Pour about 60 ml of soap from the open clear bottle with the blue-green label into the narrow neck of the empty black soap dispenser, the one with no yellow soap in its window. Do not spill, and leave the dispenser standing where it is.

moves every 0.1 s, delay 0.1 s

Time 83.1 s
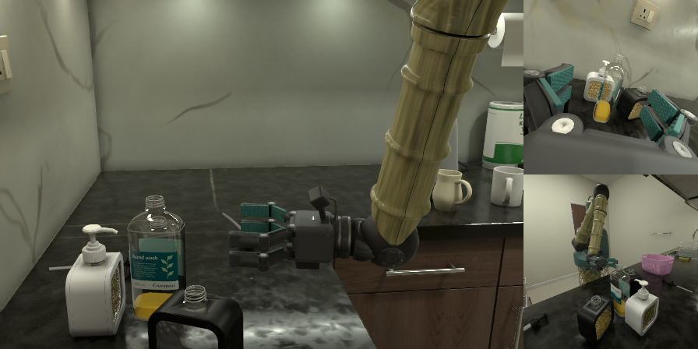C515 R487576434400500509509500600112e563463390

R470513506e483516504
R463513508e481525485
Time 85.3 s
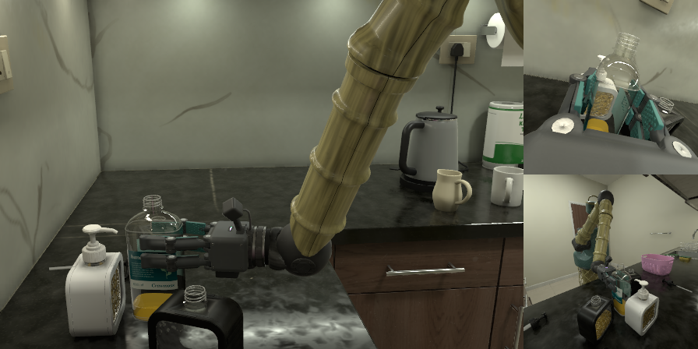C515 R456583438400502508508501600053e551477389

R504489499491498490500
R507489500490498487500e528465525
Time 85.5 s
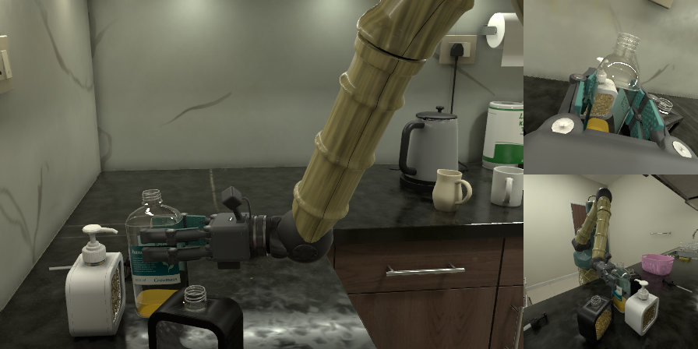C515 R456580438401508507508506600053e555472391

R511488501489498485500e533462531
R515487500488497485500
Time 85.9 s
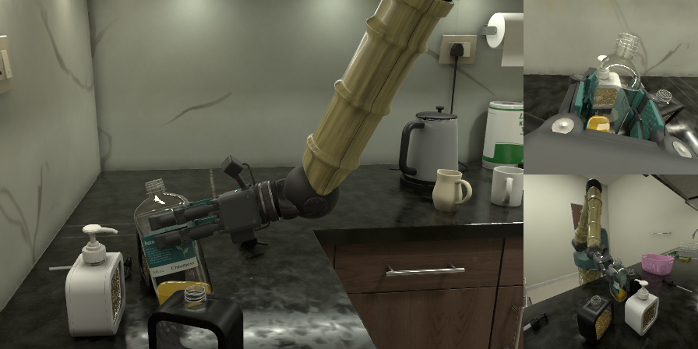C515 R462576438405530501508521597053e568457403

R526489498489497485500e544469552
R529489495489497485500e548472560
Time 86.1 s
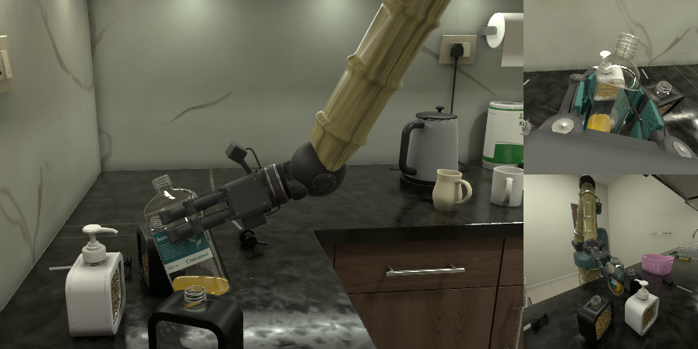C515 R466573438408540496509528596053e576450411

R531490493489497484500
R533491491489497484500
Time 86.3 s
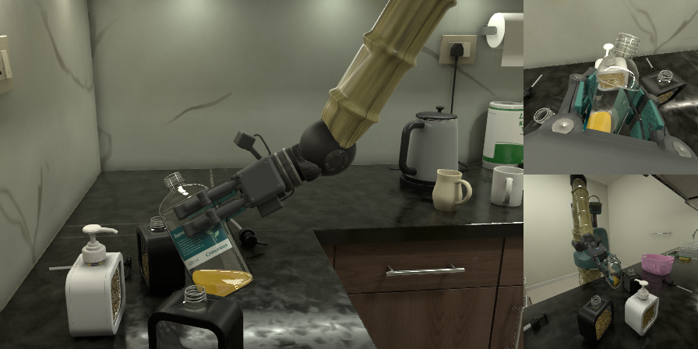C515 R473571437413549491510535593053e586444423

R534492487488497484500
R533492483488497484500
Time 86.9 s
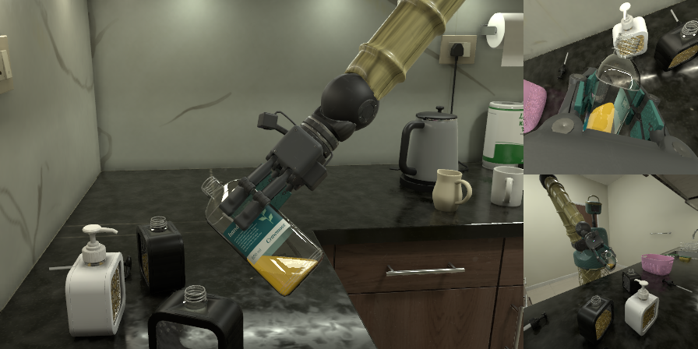C515 R490566429432569475518549585053e613442464

R501497495498501499500e500494484
R502495495497500499500e497484456
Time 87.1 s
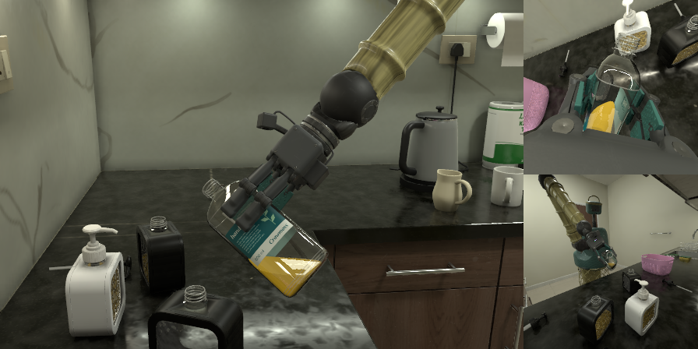C515 R491566427434570474520550584053e614443466

R507498491497499495500e496482442
R509500490498499494500e497487450
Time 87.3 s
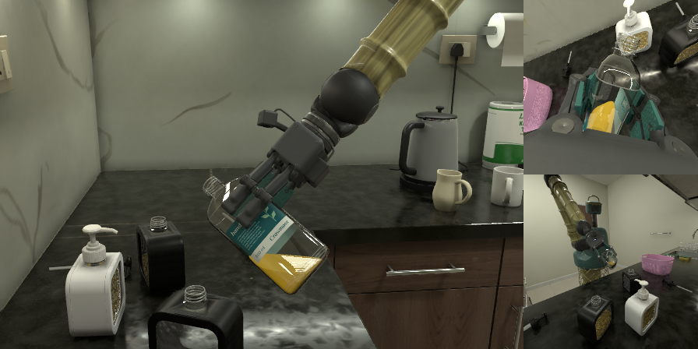C515 R492565426435570472520551583053e613439458

R508500493498499495500e498492464
R506500494498499496500
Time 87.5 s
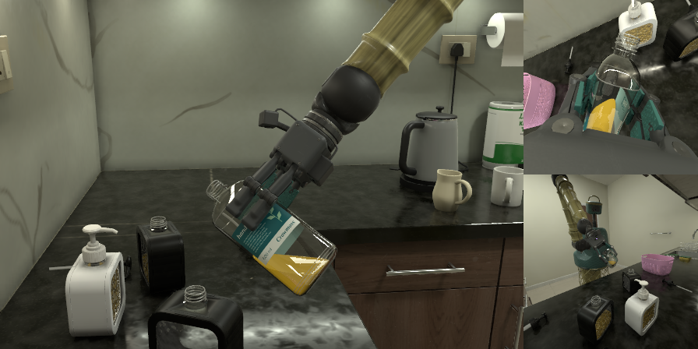C515 R494566424438573471522551583053e613436447

R507499484496499493500
R509498471493498488500
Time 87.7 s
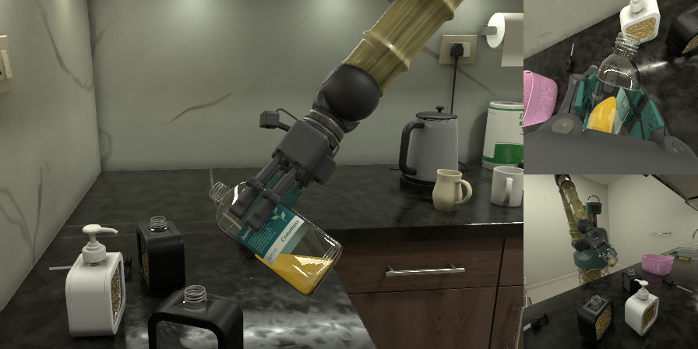C515 R495566423441574469523553582053e613435441

R505499460492498485500
R498503456491498484500e477506445
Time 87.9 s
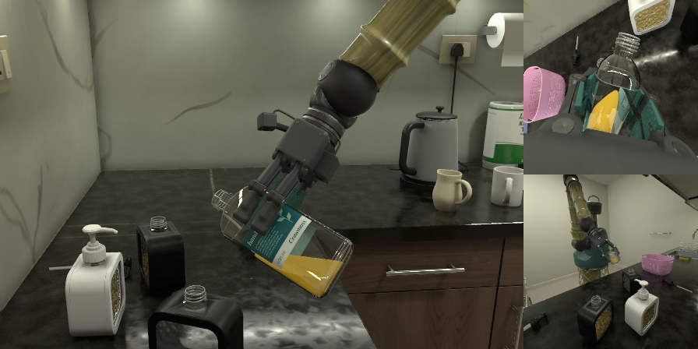C515 R497565415449578464527555579053e611434427

R492507458491498485500e474510462
R487508462492498488500
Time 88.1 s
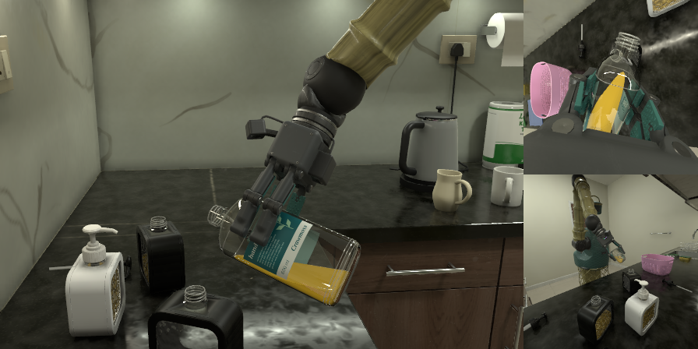C515 R496566406459581458533556576053e606435414

R486506468494498491500
R487505475495499493500
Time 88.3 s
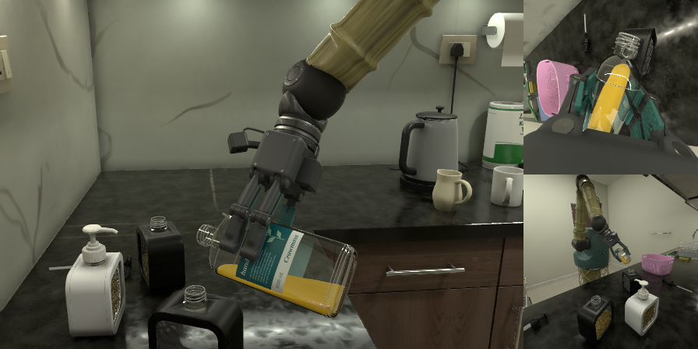C515 R494568398466582454537557574053e600437408

R489504484497499495500
R492503490498499498500
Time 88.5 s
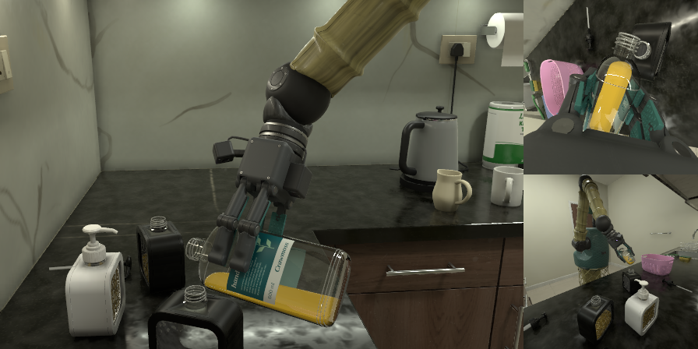C515 R491570393471582451539557572053e596440404

R496502494498500499500
hold
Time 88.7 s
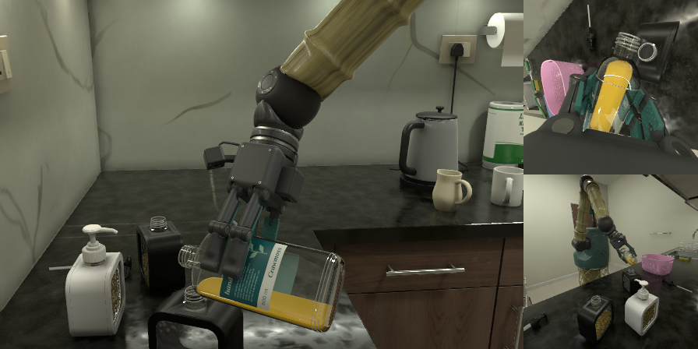C515 R489570391472582450539557572053e593441403

hold
hold
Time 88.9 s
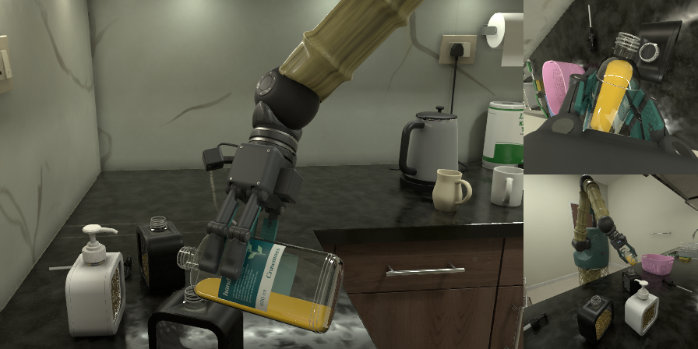C515 R489570391472582450540558571053e592441403

R501500500500500499500
R502501501499499498500
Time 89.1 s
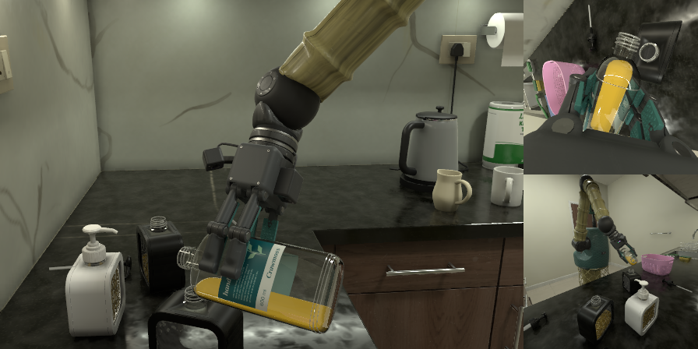C515 R489570391472582450540558571053e593441404

R502502502498499497500
R503502503498500496500
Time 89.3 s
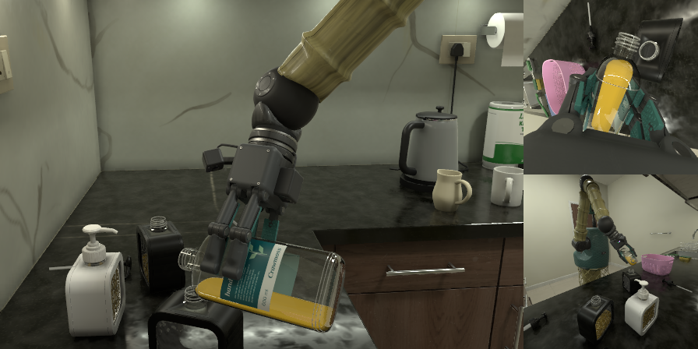C515 R490571391474582449540557571053e592441404

R504502503497500495500
R504502502497500494500
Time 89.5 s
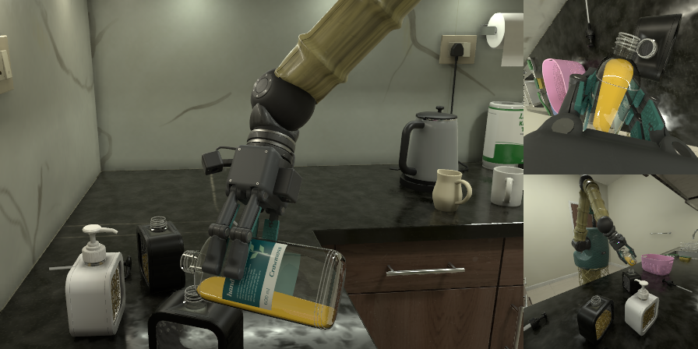C515 R490571392477582447542557570053e591442404

R503502503497500494500
R501502503497500494500
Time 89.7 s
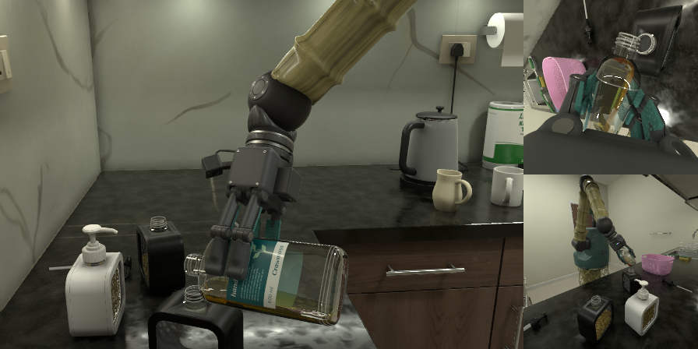C515 R491572393480582446545557569053e589443405

R500502502497500494500
R500503501497500494500
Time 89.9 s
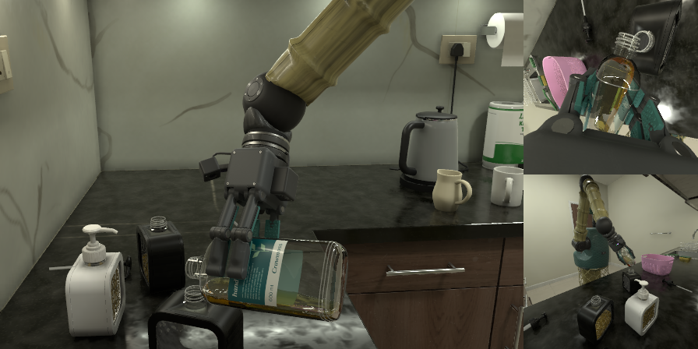C515 R491572393484581444547556568053e588443406

R499502500496500494500
R499500501496500495500
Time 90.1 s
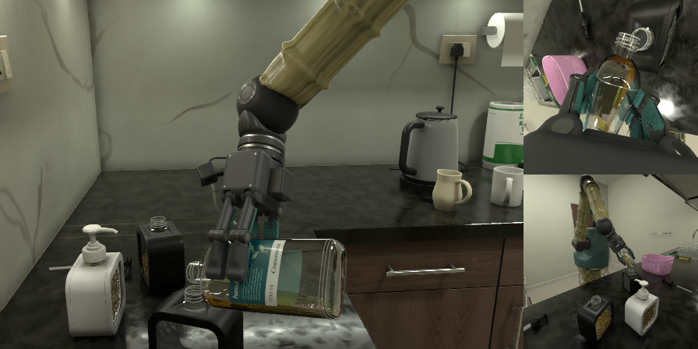C515 R491573394488580442550556566053e585445406

R499498501497500496500
R499498500498500496500
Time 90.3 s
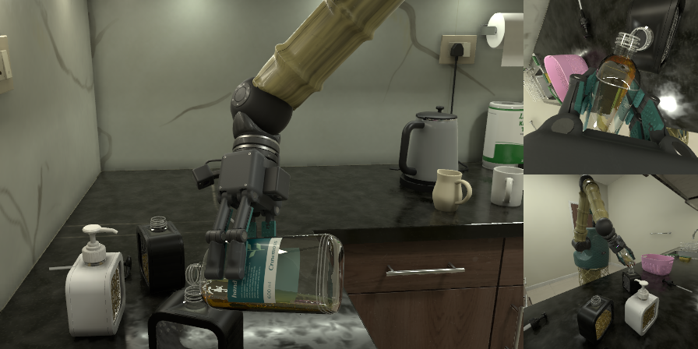C515 R491573394490579440552556565053e584446408

R499498499
R500498499499500499500
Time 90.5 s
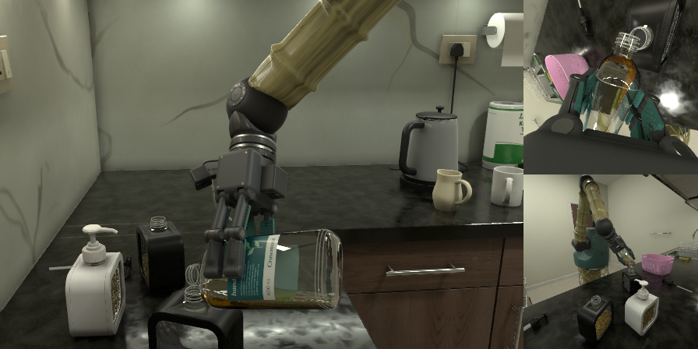C515 R491573394493579439554555564053e582446408

R501498500499500499500
hold
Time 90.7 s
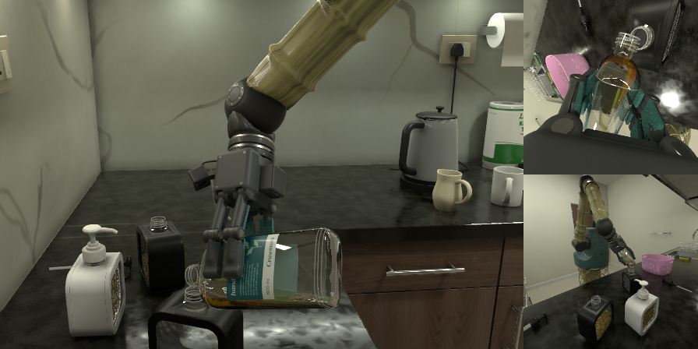C515 R491572394493578438554555564053e582446408

R499499500500500499500
hold
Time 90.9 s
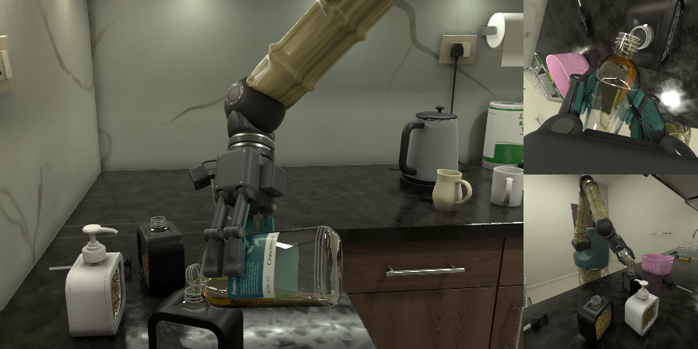C515 R491572394494578438554555564053e582447408

R500499500499500499500
hold
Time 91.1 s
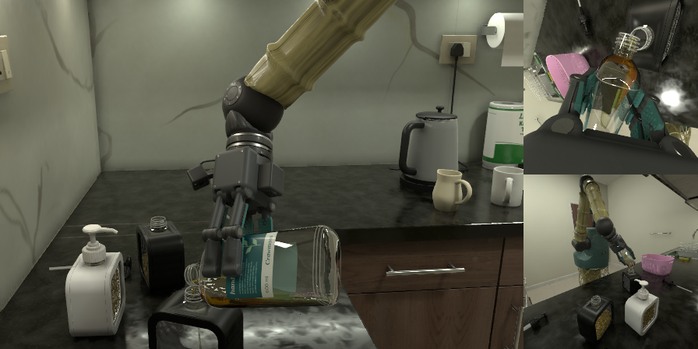C515 R490572394494578438555554564053e582447408

R500499500499500499500
hold
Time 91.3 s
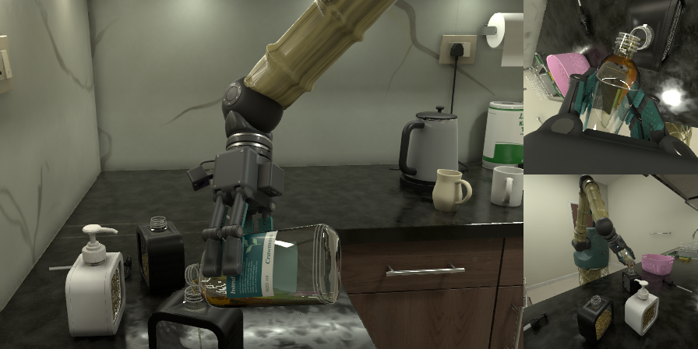C515 R490572394494578437555555563053e581447408

R500498500500500499500
R500498500500500499500
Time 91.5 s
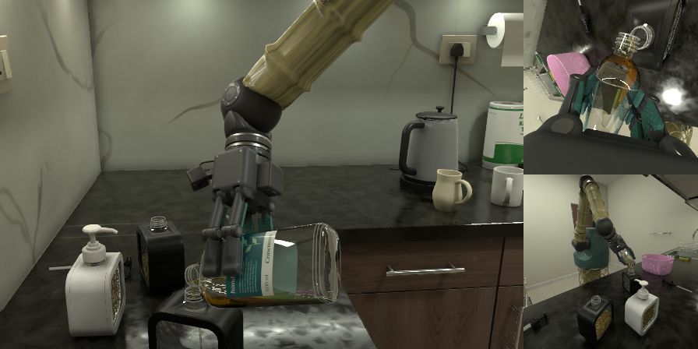C515 R490572394495578437555554563053e581447409

R500499500499500499500
R500499500499500499500
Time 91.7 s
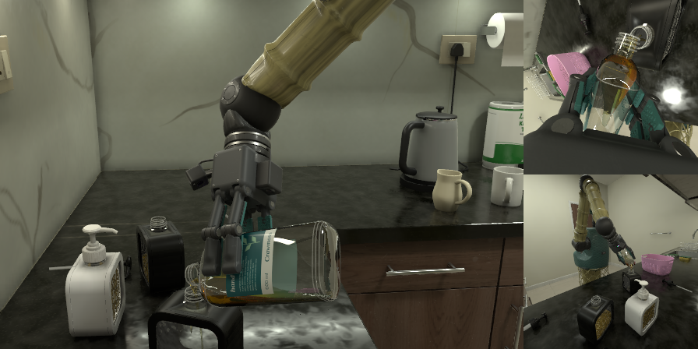C515 R490572394496578437556554563053e581447408

hold
R500499500500500499500
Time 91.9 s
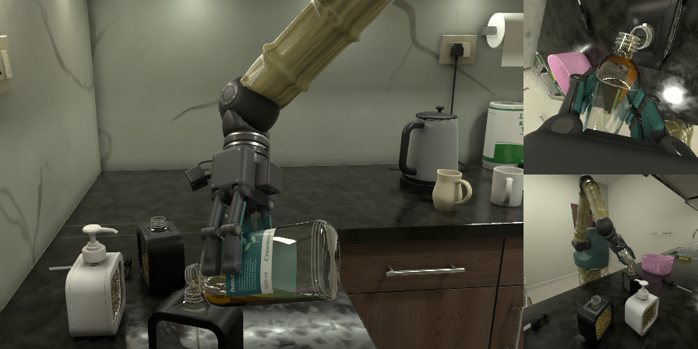C515 R490572394496577437556554563053e581447409

R500499500499500499500
R500499500499500499500
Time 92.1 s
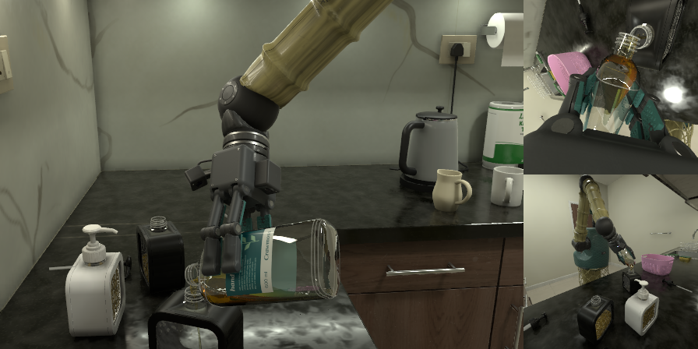C515 R490572394497577437557554563053e580447409

hold
R500499500500500499500
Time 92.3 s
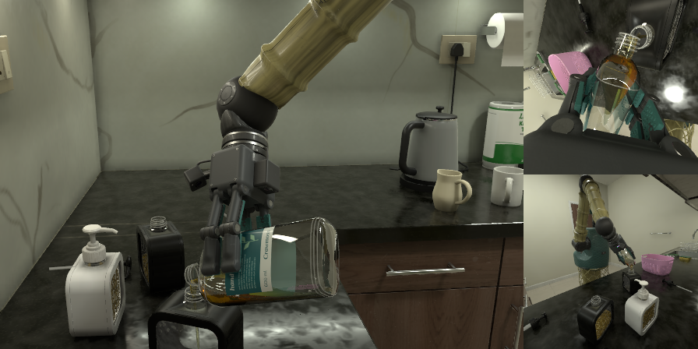C515 R490571394497577436557554562053e580448409

hold
R500499500499500499500
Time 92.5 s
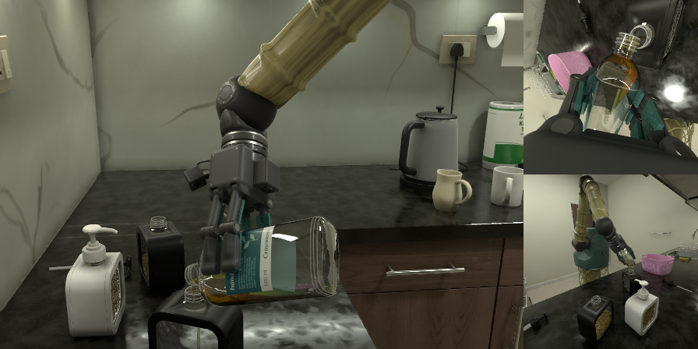C515 R490571394498577436557553562053e580448409

R500499501499500499500
R500499501499500499500
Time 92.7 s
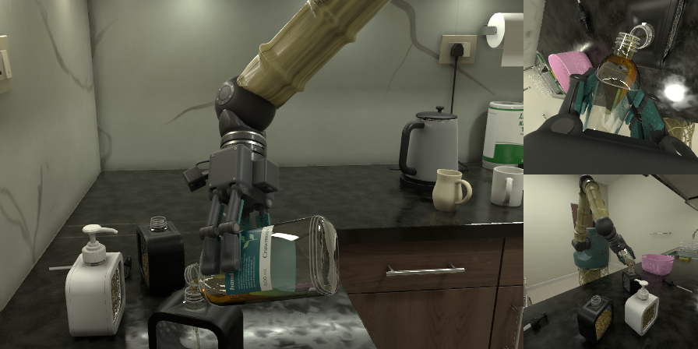C515 R490571394498576435558553562053e580448409

hold
R500498499500500499500
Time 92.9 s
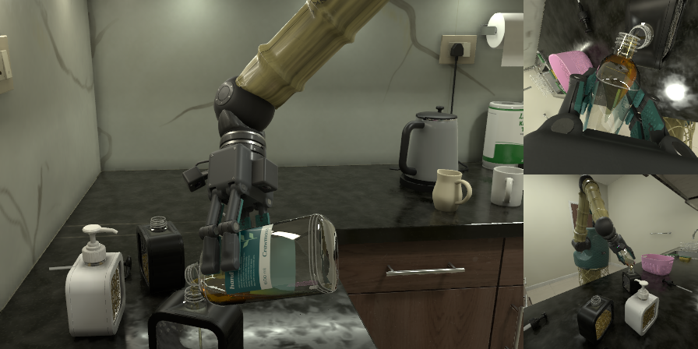C515 R490571395499576435558553562053e579448410

R500498500500500499500
R499499500499500499500
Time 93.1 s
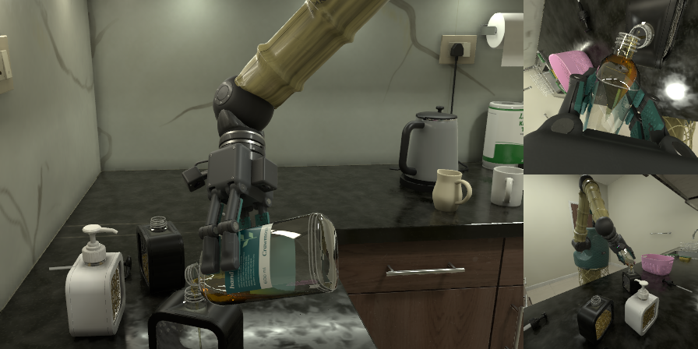C515 R490571394500576435558553562053e579448410

R499499500
R500499500499500499500
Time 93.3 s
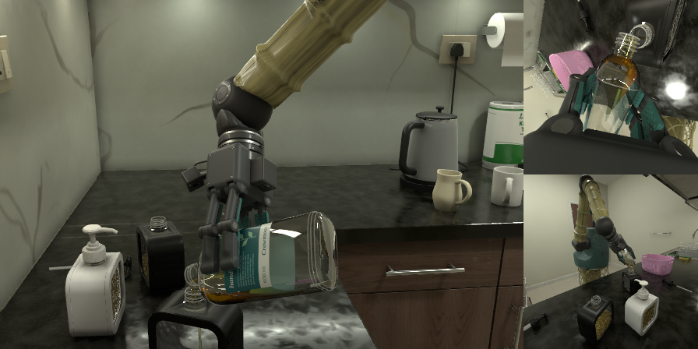C515 R490571394500576435559553561053e579448410

R500498500
R500499500500500499500
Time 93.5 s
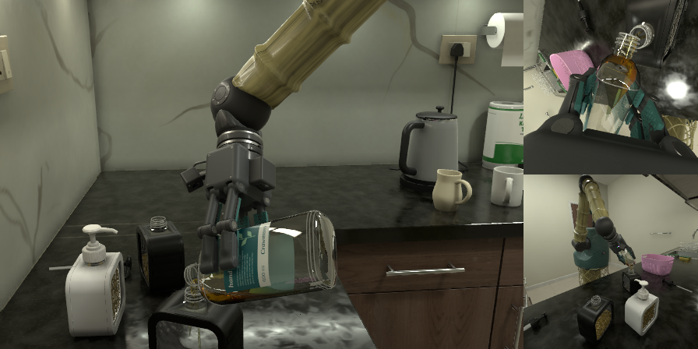C515 R490571395501575434559553561053e578449410

R500499500
R500499500499500499500
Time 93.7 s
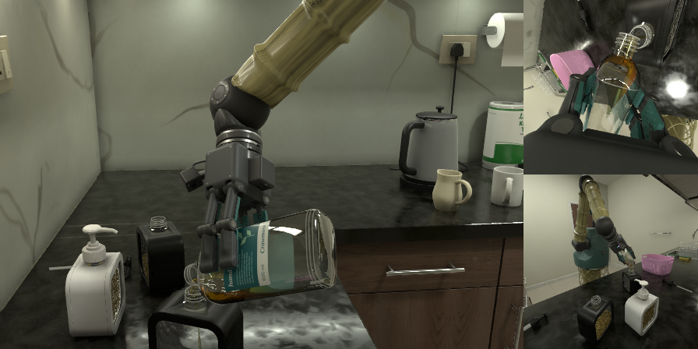C515 R489571395501575434559552561053e578449410

R500499500499500499500
R500499500
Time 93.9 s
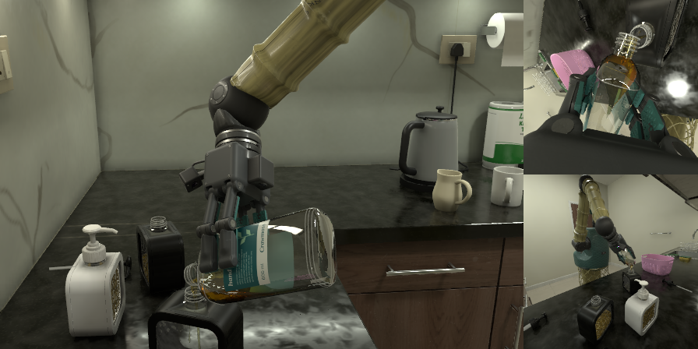C515 R489570395502575434560553560053e578449410

R500499500500500499500
hold
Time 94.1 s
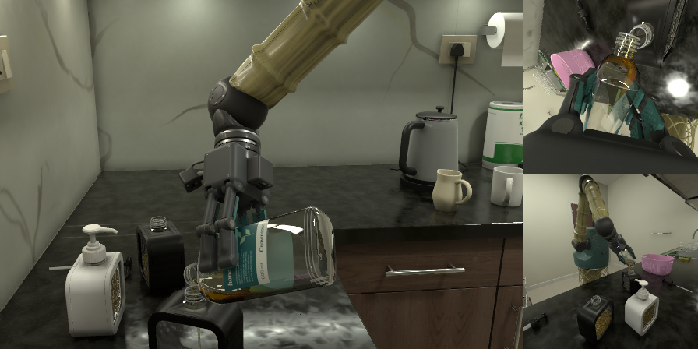C515 R489570395502575433560552560053e578449411

R500499500499500499500e499500505
R500499500499500499500e499501506
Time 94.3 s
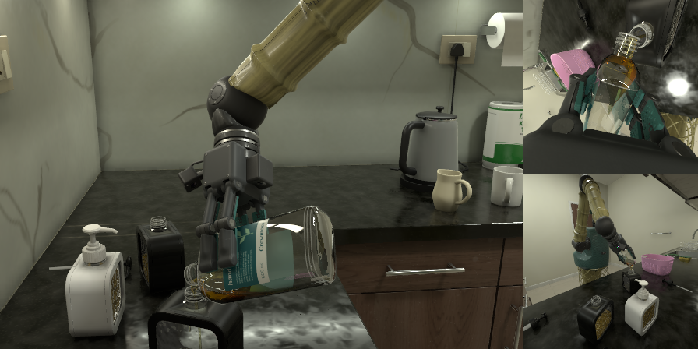C515 R489570395502575433560552560053e578449410

hold
R500499500500500499500
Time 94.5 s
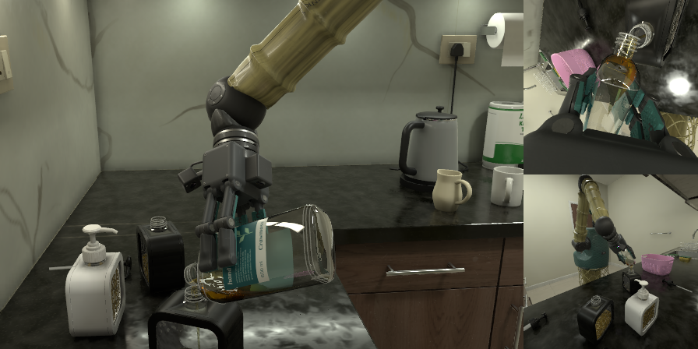C515 R489570395503574433561552560053e577449412

R500498500499500499500
R500499500499500499500
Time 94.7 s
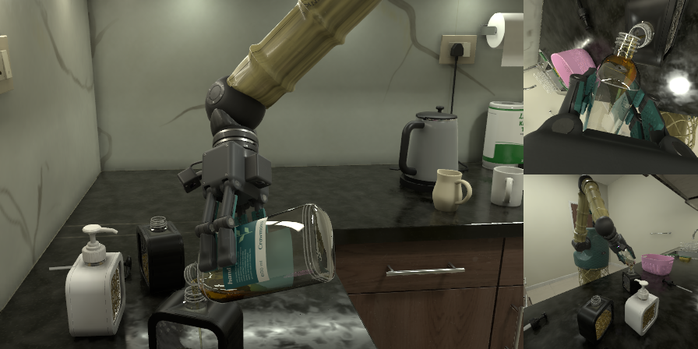C515 R489570395504574433561551560053e577449412

R499499500
R499499500500500499500
